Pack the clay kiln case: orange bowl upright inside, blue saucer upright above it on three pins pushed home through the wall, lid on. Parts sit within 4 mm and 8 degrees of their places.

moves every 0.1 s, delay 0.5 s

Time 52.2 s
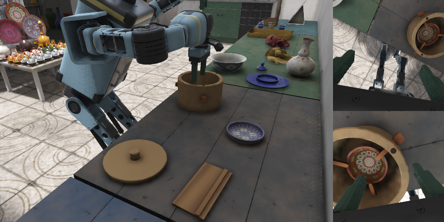C529 R535594486500600501450500414080e485545427 L542533559500600500475500403110e532515626

R529527462
R528529463
R527529464
R526528466499500500500
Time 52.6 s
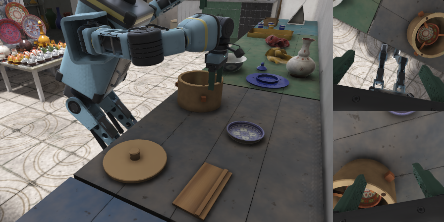C529 R548597467500600500450500414080e484547426 L542533559500600500475500403110e532514626

R521526473
R513524484
R507517493
R503508499
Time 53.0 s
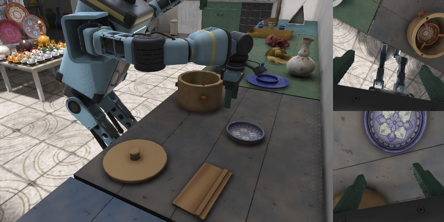C529 R560608450500600501450500414080e487553429 L542533559500600500475500403110e532514626

R501502500
hold
hold
R503507498
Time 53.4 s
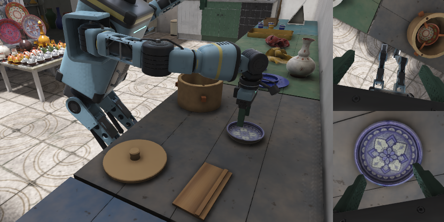C529 R568618439499600500450500414080e492558434 L542533559500600500475500403110e532514626

R505515496
R504519497
R502517499500500500518
R501510500
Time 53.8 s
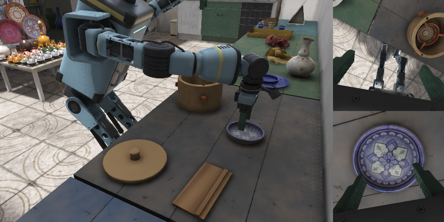C529 R568620439500600500450500414080e492558434 L542533559500600500475500403110e532514626

R500503500
hold
hold
hold
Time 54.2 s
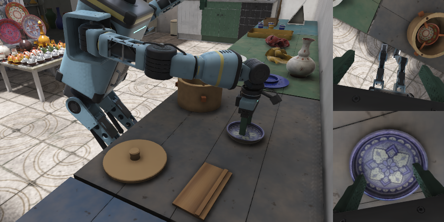C529 R570626438500600500450500414080e494561437 L542533559500600500475500403110e532514626

R500489500
R500477501
R499463503
R496457508
R490459520
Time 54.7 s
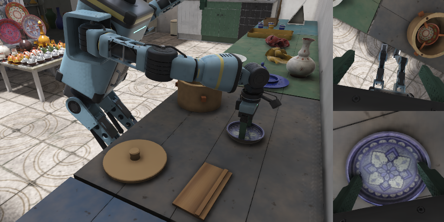C529 R570627438500600500449500414095e494562437 L542533559500600500475500403110e532514626

R484465532
R481468537
R481469538
R480471539e496482497
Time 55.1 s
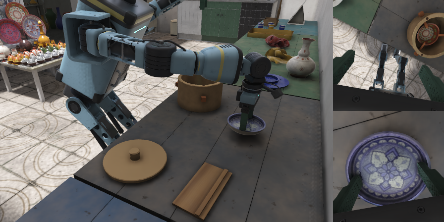C529 R569614440500600500450500414095e492555435 L542533559500600500475500403110e532514626

R480474540
R478481543
R477489546
R477494547
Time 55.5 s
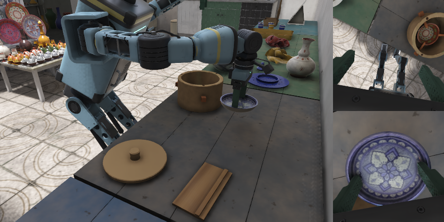C529 R562599454500600499450500414095e489549431 L542533559500600500475500403110e532514626

R477498547
R476499547
R476500546501500500500
R478500544
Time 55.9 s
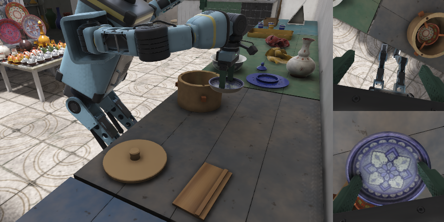C529 R553591473500600499450499414095e489544431 L542533559500600500475500403110e532514626

R480501540e511496515
R486504529e509496513
R491507518
R496506508
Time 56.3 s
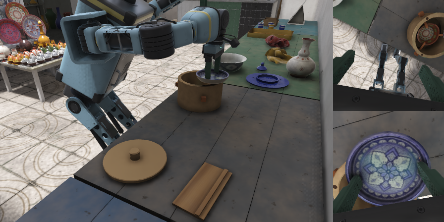C529 R543591493500600500450500414095e492543436 L542533559500600500475500403110e532514626

hold
hold
hold
R500509500
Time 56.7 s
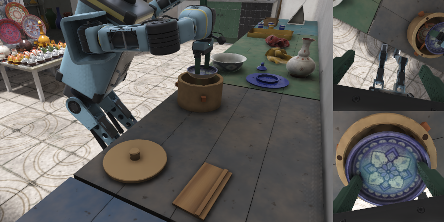C529 R536592506500600500449500414095e496542441 L542533559500600500475500403110e532514626

R500520500
R499528500
R499530500
R500525500
R500517499
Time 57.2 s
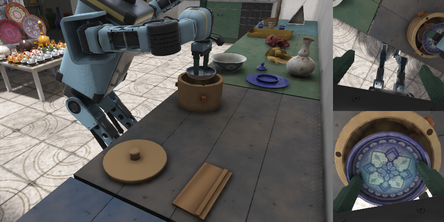C529 R536593507500600500450500414095e496543441 L542533559500600500475500403110e532514626

R500508500
R500502500
hold
hold
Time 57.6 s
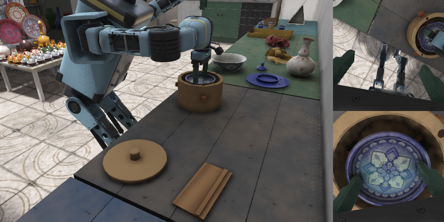C529 R536605507500600500450500414095e497550441 L542533559500600500475500403110e532515626

R500500500500500500490
R500500500500500500490
R500500500500500500494
hold
hold
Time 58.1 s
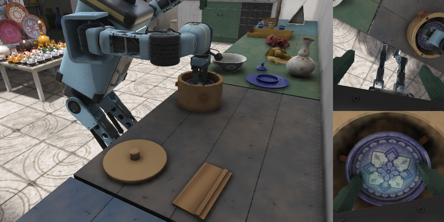C529 R536608507500600500449500414095e497551441 L542533559500600500475500403110e532514626

hold
R500494500
R500483500
R498472496500500500476
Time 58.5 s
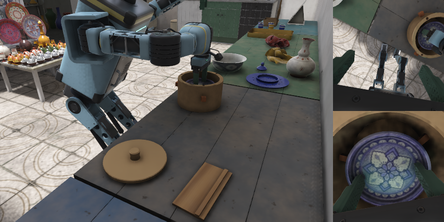C529 R536609507500600500450500414080e497551441 L542533559500600500475500403110e532514626

R494466489
R487471478
R478486466e473492468
R472497457e464497461
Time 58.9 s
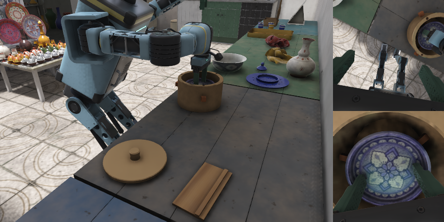C529 R536607507500600500450500414080e497549441 L542533559500600500475500403110e532515626

R470500454
R471499455
R471500455
R471503455
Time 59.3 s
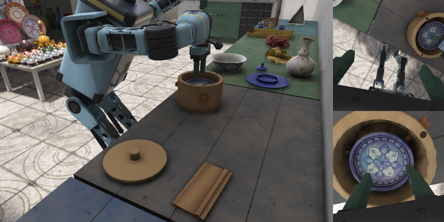C529 R532594500500600500450500414056e490544432 L542533559500600500475500403110e532515626

R471505455
R472507456e448506478
R472510456e447505483
R472512456e446506487
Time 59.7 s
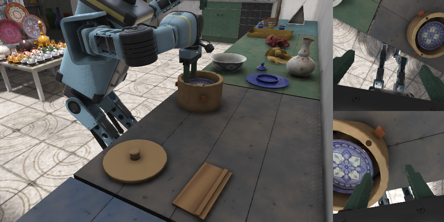C529 R519594481500600500450500414056e471546417 L542533559500600500475500403110e532515626

R472513456
R472514456
R472513456
R472513457
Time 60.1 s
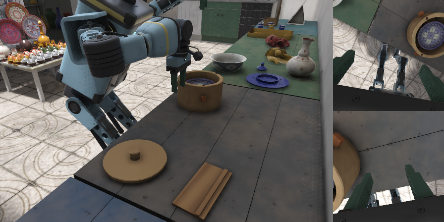C529 R506597461500600500450500414056e448548407 L542533559500600500475500403110e532515626

R473513457
R472513456
R472513456
R473512457e464503509
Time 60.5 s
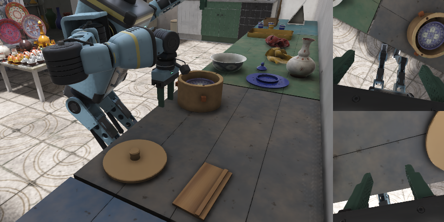C529 R494603442500600500450500414056e424552405 L542533559500600500475500403110e532515626

R475512460e470504510
R478510466
R483508474
R490505484
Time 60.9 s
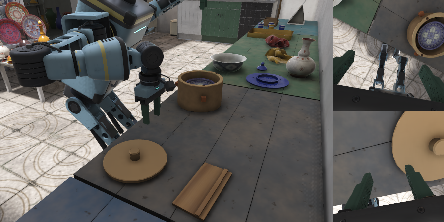C529 R482608424500600500450500414056e404552408 L542533559500600500475500403110e532515626

R496502493
hold
R500500500500500500500
hold
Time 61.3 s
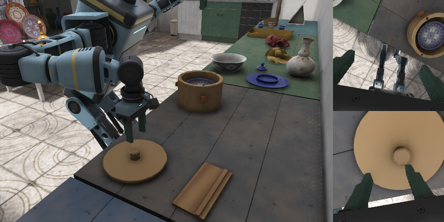C529 R471613408500600500449500414056e394553412 L542533559500600500475500403110e532515626

hold
R505507497
R509515495
R508520496
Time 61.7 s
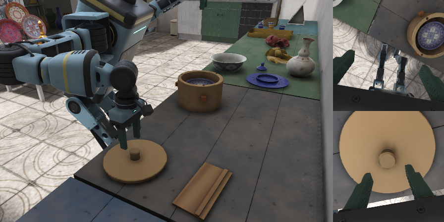C529 R469614405500600500450500414056e393553413 L542533559500600500475500403110e532515626

R504522498
R501520499
R499517500
R500509500
R500503500
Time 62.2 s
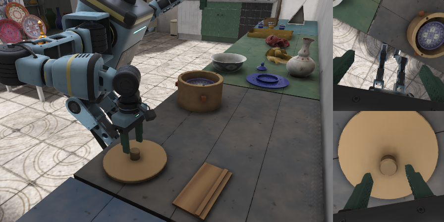C529 R472619403500600500450500414056e396553411 L542533559500600500475500403110e532515626

hold
R500500500500500500460
R500500500500500500460
R500500500500500500460
